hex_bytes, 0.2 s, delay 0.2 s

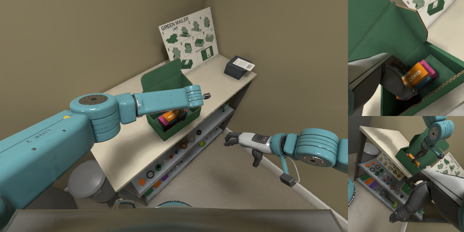R 241 509 199, 0 100 0, -71 0 71, 96, tips 15 -12 123, 21 104 125, 4 106 125. L 3 548 417, 0 100 0, 64 0 -77, 53, tips 15 -11 125, 21 -79 126, 4 -79 126. Base. Head 0 54. Camera 623, 0 81 58, 100 0 0

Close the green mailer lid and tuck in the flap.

8008008008008008000008008008008008008008008008007F182770D8008008006BD800800800800800800800800800800800800800800
